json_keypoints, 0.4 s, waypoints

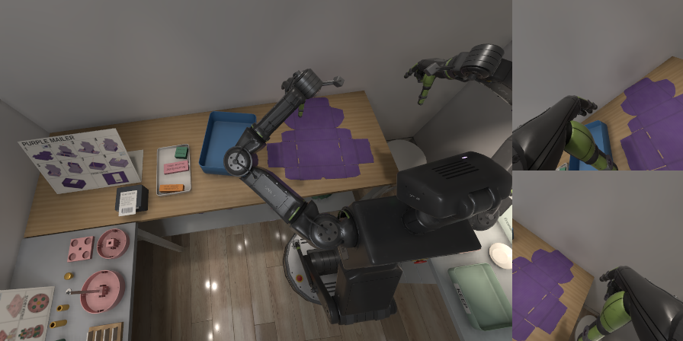R 457 -184 483, 0 0 -100, 100 0 0, 72, tips 15 -12 123, 15 105 124, 6 43 75, -10 40 66, -22 39 60. L 522 194 413, 0 0 -100, -100 0 0, 96, tips 15 12 123, 21 -106 124, 4 -106 125, -13 -107 122, -28 -104 102. Base. Camera -62 403 1130, 41 -3 -91, -14 -99 -3
{"right": {"points": [457.1, -184.4, 603.4, 410.9, -183.8, 483.6, 502.5, -184.0, 483.3], "thumb": [15.1, -12.3, 123.0], "index": [15.2, 105.2, 123.8], "middle": [6.0, 43.4, 74.6], "ring": [-10.1, 40.2, 66.3], "little": [-21.7, 39.3, 60.2]}, "left": {"points": [522.2, 194.0, 532.8, 463.9, 193.9, 412.9, 579.9, 194.0, 412.6], "thumb": [15.1, 12.0, 123.1], "index": [21.1, -105.7, 124.2], "middle": [4.0, -106.2, 125.3], "ring": [-12.5, -106.9, 121.5], "little": [-28.1, -104.4, 102.2]}, "base": [0.0, 0.0, 0.000]}

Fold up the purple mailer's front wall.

{"right": {"points": [468.5, -155.1, 547.7, 408.2, -104.0, 446.6, 497.3, -114.8, 429.3], "thumb": [14.9, -12.0, 123.1], "index": [15.9, 105.6, 124.2], "middle": [6.1, 43.9, 75.0], "ring": [-10.2, 40.3, 66.1], "little": [-21.5, 39.3, 60.0]}, "left": {"points": [522.2, 194.1, 532.7, 464.1, 193.9, 412.8, 580.1, 193.9, 412.6]}, "base": [-0.1, 0.0, 0.000]}
